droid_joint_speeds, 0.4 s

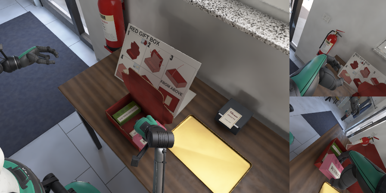R joints 40 43 -23 110 76 -84 -49, 489 -166 140, 27 -4 -96, 13 99 0, 54, tips 15 12 124, 24 82 125, 6 82 126, -10 43 56, -22 42 51. L joints 2 25 38 125 65 -67 55, 475 358 252, 56 -77 -31, -80 -59 2, 30, tips 15 -25 124, 24 -69 125, 6 -70 126, -10 -40 66, -22 -39 59. Torso joints 286. Base. Camera 219 -409 925, 42 39 -82, 64 -77 -3

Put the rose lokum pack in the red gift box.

[0.36, -0.50, -0.45, -0.18, -0.39, 0.02, 0.34, 0.59, 0.000, 0.000, 0.000, 0.000, 0.000, 0.000, 0.000, 0.000, 0.000, 0.000, 0.000, 0.000, 0.000, 0.000, 0.000, 0.00, 0.00, 0.00, 0.00, 0.00, 0.00, 0.00, 0.68, 0.000, 0.000, 0.000, 0.000, 0.000, 0.000, 0.000, 0.000, 0.000, 0.000, 0.000, 0.000, 0.000, 0.000, 0.000, 0.000, 0.000, 0.000, 0.000]
